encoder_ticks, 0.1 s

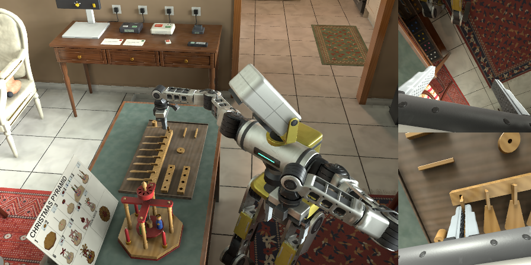R joints 111 125 -105 59 77 -90 -12, 5 -733 875, -4 5 -100, 79 61 0, 5. L joints 117 60 -80 121 -59 111 -112, 311 230 1150, 0 0 -100, 0 100 0, 110. Torso joints 415. Base. Camera 1022 627 2097, -54 -59 -60, -72 69 -2
3316,3472,853,2717,2927,1026,1910,5,3382,2731,1141,3427,1375,3306,775,110,415,0,0,2048

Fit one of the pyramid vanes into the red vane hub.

3282,3503,905,2869,2932,978,2018,0,3382,2731,1141,3426,1375,3306,775,110,415,0,0,2048
